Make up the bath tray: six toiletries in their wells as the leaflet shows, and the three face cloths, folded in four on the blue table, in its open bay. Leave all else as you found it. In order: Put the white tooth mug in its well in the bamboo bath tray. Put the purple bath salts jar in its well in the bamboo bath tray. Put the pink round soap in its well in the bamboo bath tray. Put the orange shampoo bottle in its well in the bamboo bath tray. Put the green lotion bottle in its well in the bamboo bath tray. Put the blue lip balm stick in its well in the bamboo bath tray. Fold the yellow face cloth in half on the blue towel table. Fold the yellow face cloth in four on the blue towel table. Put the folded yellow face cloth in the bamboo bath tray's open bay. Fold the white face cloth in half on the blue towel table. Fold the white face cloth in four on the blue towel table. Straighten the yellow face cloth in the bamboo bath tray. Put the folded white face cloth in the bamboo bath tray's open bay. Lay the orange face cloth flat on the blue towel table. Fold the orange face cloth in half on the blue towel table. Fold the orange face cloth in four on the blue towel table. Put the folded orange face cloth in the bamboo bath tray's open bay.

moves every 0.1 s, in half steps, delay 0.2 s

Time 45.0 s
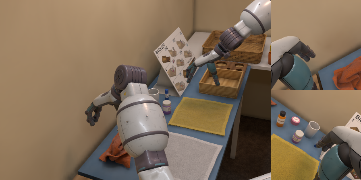C531 R570684571499600500408499539119t521486652i530630654m506630655e693573580 L465668471501600501592500461119t522514652i530370654m506370654e518671365

hold
R487500502t500503501i500497501m500496500
R470498504t500507501i500493501m500493500
R445498508t500510501i500490501m500490500
R422498514t500506500i500496500m500495500e432512519
R408496518t500504500i500497500m500495500e424524526
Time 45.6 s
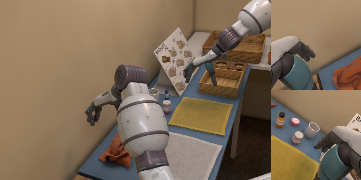C531 R565683572500600500408499539108t521494653i530622655m506623654e688572580 L465668471500600501592500461119t522514652i530370654m506370654e518671365

R405496518t500503501m500499500e423524524
R405494518t500508501i500495500m500497500e425530525
R406494517t500501500i500499500m500499500e422526516
R405498518499500502500t500501500m500499500e425534520
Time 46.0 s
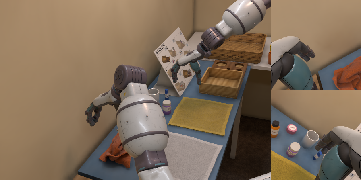C531 R546683575500600500408500539099t521499654i530618655m506619654e671576585 L465668471501600500592500461119t522514652i530370654m506370654e518671365

R405502518t500496499e425534516
R408510522e428548522
R409518523e427548517
R412528527e424546513
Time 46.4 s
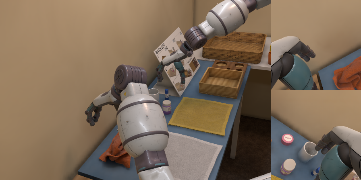C531 R528683579501600500408501539100t521498653i530618655m506618654e656583588 L465668471501600501592500461119t522514652i530370654m506370654e518671365

R415536526e426554514
R427534524e437550511
R445530520e454544509
R465516513e474528506
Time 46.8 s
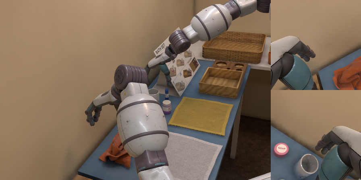C531 R511689584501600500408501539100t521497653i530618655m506618654e641593591 L465668471501600501592500461119t522514652i530370654m506370654e518671365

R485508506
hold
hold
R502500501500500500500
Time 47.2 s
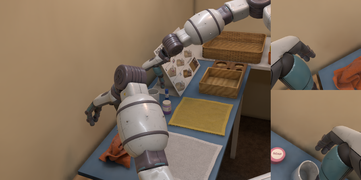C531 R506692585500600500408500539100t521497653i530618655m506618654e637597591 L465668471501600501592500461119t522514652i530370654m506370654e518671365

hold
hold
R501510498
R504522497
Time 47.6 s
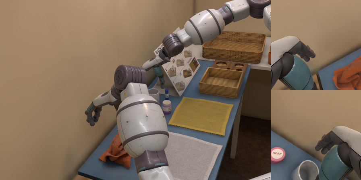C531 R506692585500600500408500539100t521497653i530618655m506618654e637597591 L465668471501600501592500461119t522514652i530370654m506370654e518671365

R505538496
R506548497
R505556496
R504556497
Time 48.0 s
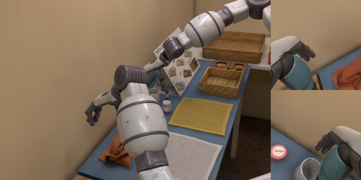C531 R507698585500600500408500539101t521497653i530618655m506618654e636599592 L465668471501600501592500461119t522514652i530370654m506370654e518671365

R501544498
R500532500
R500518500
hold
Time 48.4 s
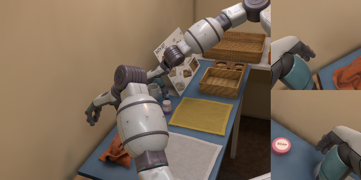C531 R507707584500600500408500539101t521497653i530618655m506618654e634602592 L465668471501600501592500461119t522514652i530370654m506370654e518671365

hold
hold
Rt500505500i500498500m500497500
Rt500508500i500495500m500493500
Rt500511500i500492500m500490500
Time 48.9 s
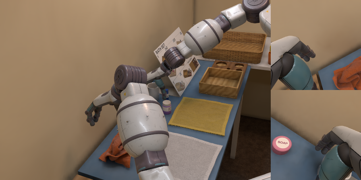C531 R508708584500600500408500539099t522499653i530618655m506618654e633603593 L465668471501600501592500461119t522514652i530370654m506370654e518671365

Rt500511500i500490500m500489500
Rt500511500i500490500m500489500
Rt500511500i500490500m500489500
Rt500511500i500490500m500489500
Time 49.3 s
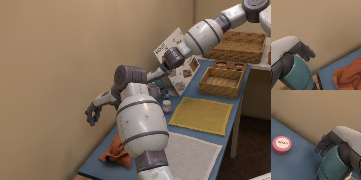C531 R508708584500600500408500539073t522512653i530606655m506605654e633603593 L465668471501600501592500461119t522514652i530370654m506370654e518671365

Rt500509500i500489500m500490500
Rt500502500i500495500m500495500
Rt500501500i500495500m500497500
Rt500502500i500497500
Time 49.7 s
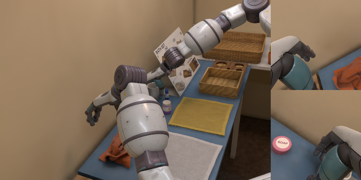C531 R508708584500600500408500539050t522523653i530594655m506592655e633603593 L465668471501600501592500461119t522514652i530370654m506370654e518671365

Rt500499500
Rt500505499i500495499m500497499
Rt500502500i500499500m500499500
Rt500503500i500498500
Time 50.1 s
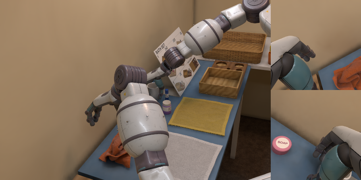C531 R508708584500600500408500539047t522523653i530590655m506591654e633603593 L465668471501600501592500461119t522514652i530370654m506370654e518671365

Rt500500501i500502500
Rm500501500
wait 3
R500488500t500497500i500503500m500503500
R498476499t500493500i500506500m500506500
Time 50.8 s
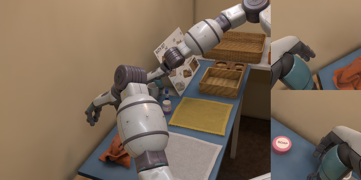C531 R508708584500600500408500539045t522525654i530591655m506591654e633603593 L465668471501600501592500461119t522514652i530370654m506370654e518671365

R498460499t500490500i500509500m500509500
R499450497t500489500i500510500m500510500
R499444502t500489500i500511500m500511500
R501448507500498500500t500489500i500511500m500511500
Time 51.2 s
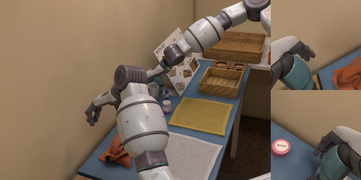C531 R507701584500600500408500539064t522516654i530600655m506600654e635600592 L465668471501600501592500461119t522514652i530370654m506370654e518671365

R501460523t500490500i500509500m500509500
R503472540
R503484552
R506494556i500501500m500501500
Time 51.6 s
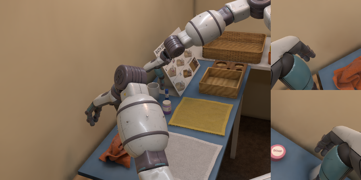C531 R508693588500600500408500538088t522504654i530612655m506612654e639598592 L465668471501600501592500461119t522514652i530370654m506370654e518671365

R506502556
R504506550
R504514534
R502520517
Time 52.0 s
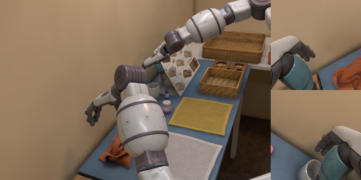C531 R509692599500600500408500538090t521502654i530613655m506613654e642601595 L465668471501600501592500461119t522514652i530370654m506370654e518671365

R501516503
R498506499
hold
hold
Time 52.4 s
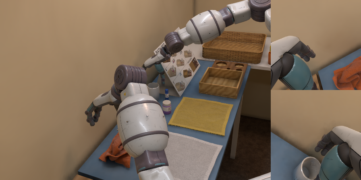C531 R509695601500600500408500538090t521502654i530613655m506613654e642603595 L465668471501600501592500461119t522514652i530370654m506370654e518671365

hold
R500508500t500501500i500497500m500496500
R500518500t500503500i500495500m500495500
R500530500m500495500
R500538500t500503500i500497500
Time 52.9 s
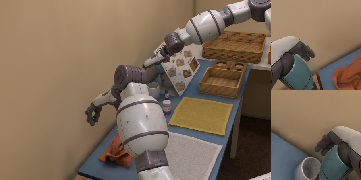C531 R509697601500600500408500538086t522503654i530610655m506610654e641603595 L465668471501600501592500461119t522514652i530370654m506370654e518671365

R500542500498502499500t500503500
R503542499
R502534501t500503500
R502526501t500501500i500498500m500499500
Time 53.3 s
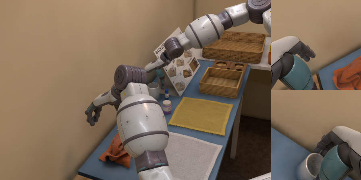C531 R509704601501600499408501539080t522507654i530607655m506607654e639606596 L465668471501600501592500461119t522514652i530370654m506370654e518671365

R500512500t500499500i500499500m500499500
Rt500499500
Rt500504500i500498500m500499500
R500500500t500500499i500501500m500501500
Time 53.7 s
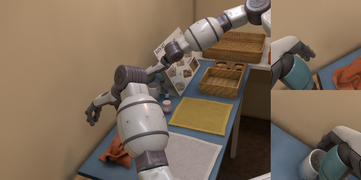C531 R509708601500600499408501539079t522507654i530606655m506607655e638607596 L465668471501600501592500461119t522514652i530370654m506370654e518671365

Rt500499500i500501500m500501500
Rt500501500i500497500m500496500
Rt500505500i500495500m500495500
Rt500504500m500495500
Rt500504500i500497500m500497500
Rt500501500i500499500m500499500
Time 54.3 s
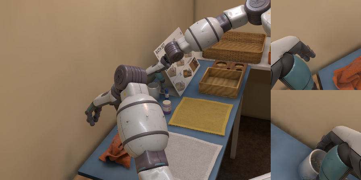C531 R509708601500600499408501539072t522511653i530603655m506603655e638607596 L465668471501600501592500461119t522514652i530370654m506370654e518671365

Rt500504500i500498500m500499500
Rt500507500i500496500m500498500
hold
Rt499500500i500501500m500499500
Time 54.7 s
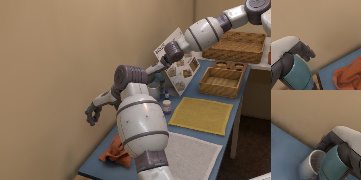C531 R509708601500600499408501539068t522513653i530601655m506602655e638607596 L465668471501600501592500461119t522514652i530370654m506370654e518671365

Rt499498500m500501500
Rt499497500
Rt500499500
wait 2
Rt500501500
Rt500504500i500497500m500498500
Rt500501500i500499500
Rt500502500i500499500m500499500
Rt500505500i500497500m500498500
Rt500507499i500495499m500498499
hold
Rm500497499
Rt500504500i500497500m500498500
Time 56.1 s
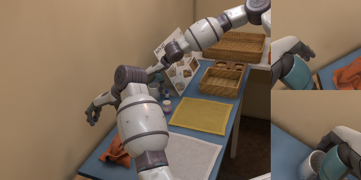C531 R509708601500600499408501539061t521518653i530599654m506600654e638607596 L465668471501600501592500461119t522514652i530370654m506370654e518671365

Rt500503500i500498500
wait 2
Rt501508500i500495500m500497500
hold
Rt501509499m500496500
Ri500494500m500496499
Rt500508499i500495500
Rt500507499
hold
Rm500497500
Rt500507500i500496500m500498500
R500494500
R499486497502500501500
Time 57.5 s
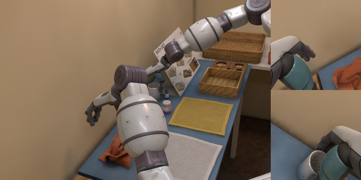C531 R509708601500600499408501539060t522518653i530598655m506599655e638607596 L465668471501600501592500461119t522514652i530370654m506370654e518671365

R498472495t500506499i500497499
R499460493
R499450493
R500448491t500507500
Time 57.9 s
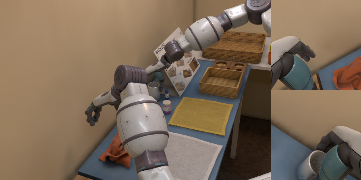C531 R509704601500600500408500539061t522518653i530598655m506599655e639605595 L465668471501600501592500461119t522514652i530370654m506370654e518671365

R502450488i500496500m500497499
R503452486t500508499
R503452486
R502454485t500507499
